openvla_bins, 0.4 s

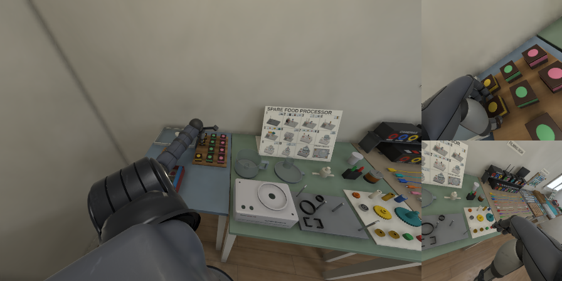R 489 179 262, 0 75 66, 81 -39 44, 96, tips 15 -12 123, 21 106 124, 4 106 125, -13 107 122, -28 104 102. L -55 1 930, 0 75 66, -6 66 -75, 20, tips 15 -23 124, 15 -71 125, 6 -43 69, -10 -41 61, -21 -39 56. Base. Head 54 41. Camera 659, 0 -75 -66

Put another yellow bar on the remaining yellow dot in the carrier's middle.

128 128 128 128 128 128 255 128 128 128 128 128 128 128 128 128 128 128 128 128 128 128 101 133 96 128 129 129 13 128 128 128 128 128 128 128 128 128 128 128 128 128 128 128 128 128 128 128 128
